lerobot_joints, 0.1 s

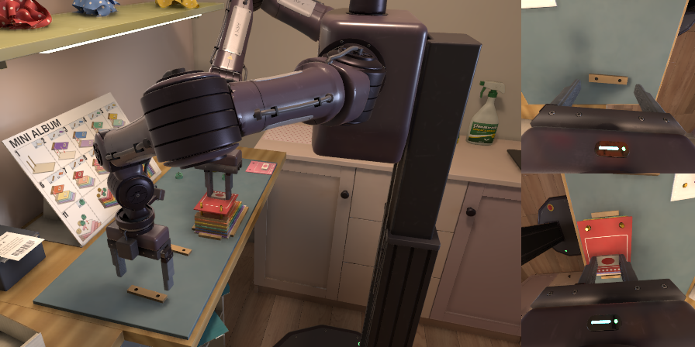R joints 117 -3 -130 109 -43 13 -71, 368 19 98, 0 0 -100, 100 -2 0, 39. L joints 100 62 -124 106 -64 -2 -143, 428 316 61, 0 0 -100, -99 11 0, 100. Torso joints 793. Base. Camera 68 868 615, 20 -87 -46, -97 -23 2
{"right_j1.pos": 116.9, "right_j2.pos": -2.5, "right_j3.pos": -130.1, "right_j4.pos": 109.4, "right_j5.pos": -43.3, "right_j6.pos": 13.0, "right_j7.pos": -71.2, "right_grip.pos": 35, "left_j1.pos": 100.2, "left_j2.pos": 61.6, "left_j3.pos": -124.2, "left_j4.pos": 106.5, "left_j5.pos": -64.3, "left_j6.pos": -2.3, "left_j7.pos": -143.4, "left_grip.pos": 91, "t1.pos": 793.2, "forward.pos": 0.0, "left.pos": 0.0, "turn_left.pos": 0.0}

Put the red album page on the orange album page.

{"right_j1.pos": 116.4, "right_j2.pos": -2.8, "right_j3.pos": -130.3, "right_j4.pos": 109.0, "right_j5.pos": -43.2, "right_j6.pos": 12.7, "right_j7.pos": -71.2, "right_grip.pos": 25, "left_j1.pos": 99.8, "left_j2.pos": 61.5, "left_j3.pos": -124.3, "left_j4.pos": 106.2, "left_j5.pos": -63.9, "left_j6.pos": -2.5, "left_j7.pos": -143.6, "left_grip.pos": 91, "t1.pos": 793.1, "forward.pos": 0.0, "left.pos": 0.1, "turn_left.pos": 0.0}
